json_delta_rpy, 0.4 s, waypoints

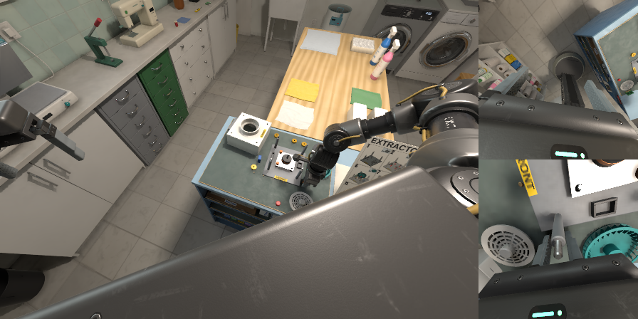R 321 -418 27, 0 0 -100, 77 -64 0, 28. L 410 280 453, 0 0 -100, 0 -100 0, 110. Base. Head -20 58. Camera 115 -24 743, 50 -18 -85, -34 -94 0

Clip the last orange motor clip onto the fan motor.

{"right": {"position": {"x": 0.0, "y": 0.7, "z": -0.3}, "grip": 0.00}, "left": {"position": {"x": 0.1, "y": 0.2, "z": -0.1}}, "head": {"pan": 0.1, "tilt": 0.0}}
